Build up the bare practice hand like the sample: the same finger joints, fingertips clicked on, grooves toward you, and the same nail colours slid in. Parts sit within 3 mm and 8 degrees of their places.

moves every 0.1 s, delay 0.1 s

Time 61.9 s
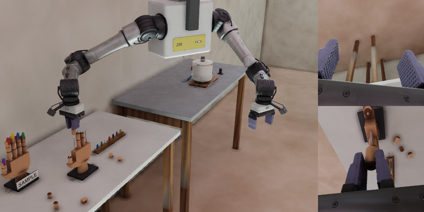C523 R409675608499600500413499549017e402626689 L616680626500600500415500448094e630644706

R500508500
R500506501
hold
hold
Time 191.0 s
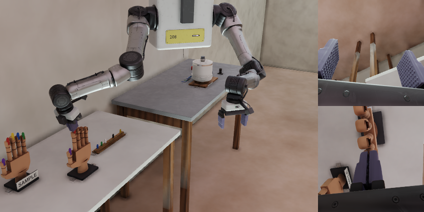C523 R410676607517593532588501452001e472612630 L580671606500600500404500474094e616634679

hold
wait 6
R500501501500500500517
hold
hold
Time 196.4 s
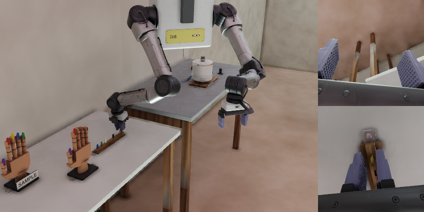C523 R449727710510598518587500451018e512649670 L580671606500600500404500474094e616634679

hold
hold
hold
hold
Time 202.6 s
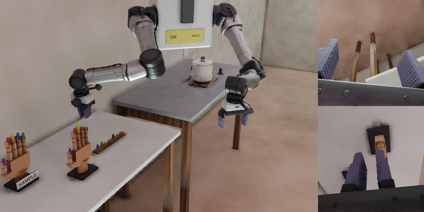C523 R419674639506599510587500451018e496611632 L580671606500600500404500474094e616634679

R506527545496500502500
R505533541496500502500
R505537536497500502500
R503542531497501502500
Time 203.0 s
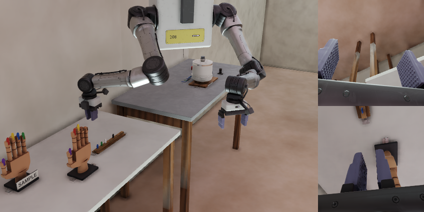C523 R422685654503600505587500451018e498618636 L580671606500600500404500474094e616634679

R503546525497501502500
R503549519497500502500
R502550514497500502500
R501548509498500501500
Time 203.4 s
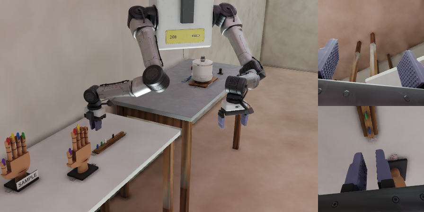C523 R424707664500600501587500451018e498633645 L580671606500600500404500474094e616634679

R500543505
R500532502
R501520501
R500508500
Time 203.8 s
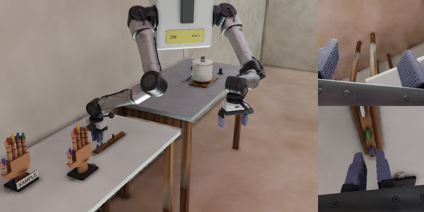C523 R424721666500600500587500451018e496639650 L580671606500600500404500474094e616634679

hold
R500500499
hold
R500501500
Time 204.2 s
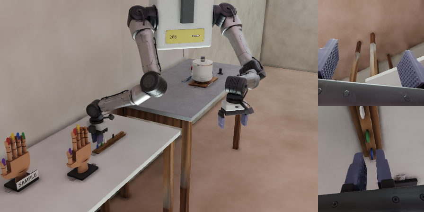C523 R424722666500600500587500451018e496639650 L580671606500600500404500474094e616634679

R500506500
R500512500500500500482
R500514500
R500512501
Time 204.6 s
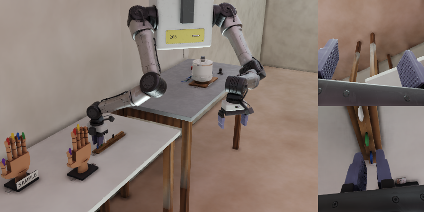C523 R424726666500600500587500451018e495641651 L580671606500600500404500474094e616634679

R500507500
R500503500
hold
hold
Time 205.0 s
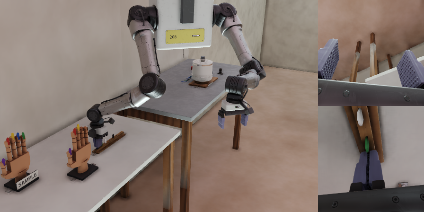C523 R424728666500600500587500451001e494642652 L580671606500600500404500474094e616634679

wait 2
R500494500
R500485500
R500471499
R500461497
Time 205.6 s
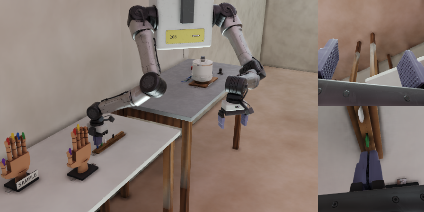C523 R424722666500600500587500451001e496639650 L580671606500600500404500474094e616634679

R500452493e511480486
R499447490
R499447484
R498449478
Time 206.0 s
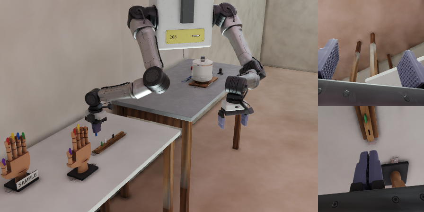C523 R424701662500600500587500451001e499629643 L580671606500600500404500474094e616634679

R497452471
R497456465
R496462459
R496467455
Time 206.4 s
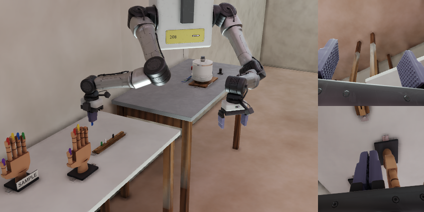C523 R421682648500600500587500451001e500616635 L580671606500600500404500474094e616634679

R496471452e499476489
R496475451
R496480452
R496486456
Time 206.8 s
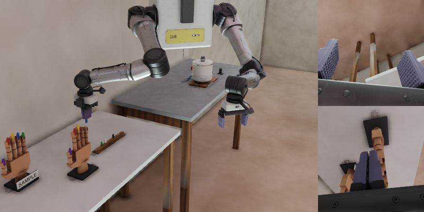C523 R419672628500600500587500451001e498607630 L580671606500600500404500474094e616634679

R497496469
R499505483
R500506494
hold
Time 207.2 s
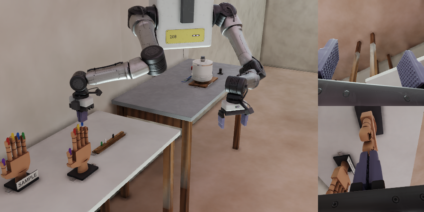C523 R417672619500600500587500451001e496605629 L580671606500600500404500474094e616634679

hold
hold
R499504502
R499507502500499500500
R499509502
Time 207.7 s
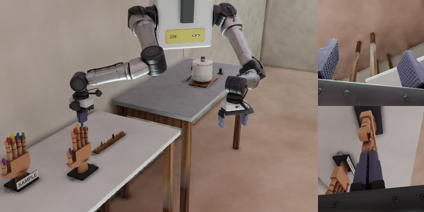C523 R417673620500600500587500451001e496606630 L580671606500600500404500474094e616634679

R500510500
R500510500
R500509500
R500505500
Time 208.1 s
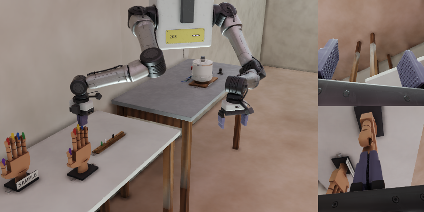C523 R417677620500600500588500452001e495608630 L580671606500600500404500474094e616634679

hold
hold
hold
R499500500500500500517
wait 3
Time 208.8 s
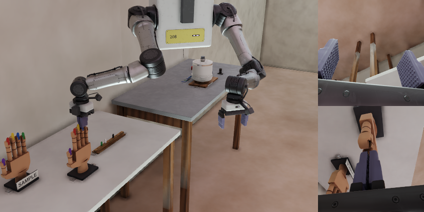C523 R417677620500600500588500452001e495609630 L580671606500600500404500474094e616634679

hold
hold
hold
hold
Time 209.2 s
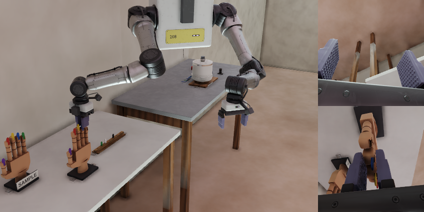C523 R417677620500600500588500452018e495609630 L580671606500600500404500474094e616634679

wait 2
R501493500
R501485502
R501481508
R502486517
R504503530
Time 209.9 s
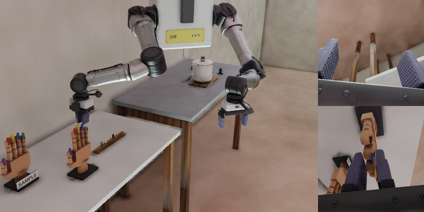C523 R417672622500600500588500452018e497606630 L580671606500600500404500474094e616634679

R506521539
R507533545
R506536545
R506537545
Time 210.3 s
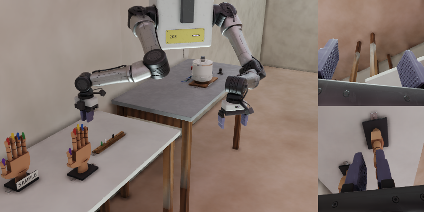C523 R421681638500600500588500452018e500614634 L580671606500600500404500474094e616634679

R507538544
R507538545500501500500
R506538545
R506538544
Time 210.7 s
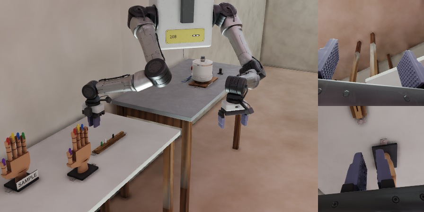C523 R425696656500600500587500451018e501627642 L580671606500600500404500474094e616634679

R506540541
R505543533
R503543524
R502535512
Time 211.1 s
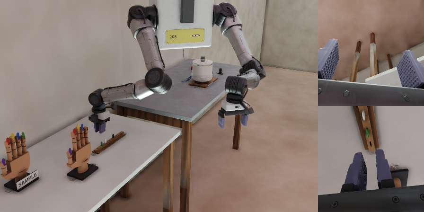C523 R428714671500600500587500451018e500638651 L580671606500600500404500474094e616634679

R501523504
R500511499
hold
hold
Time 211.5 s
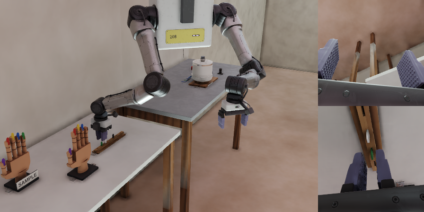C523 R428722673500600500587500451018e499641653 L580671606500600500404500474094e616634679

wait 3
R500500499
Re502502502
hold
hold
